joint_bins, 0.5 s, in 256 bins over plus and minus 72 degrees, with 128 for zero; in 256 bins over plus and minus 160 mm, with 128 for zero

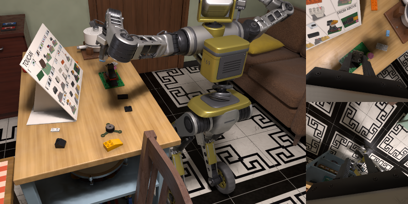R joints 122 77 -81 127 -58 116 -72, 270 -300 1026, 0 0 -100, -76 -65 0, 42. L joints 64 126 -49 136 -82 79 52, 250 454 955, 28 20 -94, 59 -81 0, 31. Torso joints 296. Base. Camera -911 737 1509, 74 -35 -57, -41 -91 2

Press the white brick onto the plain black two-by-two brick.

128 128 128 128 128 128 128 97 142 129 112 125 141 122 58 43 127 128 128 128
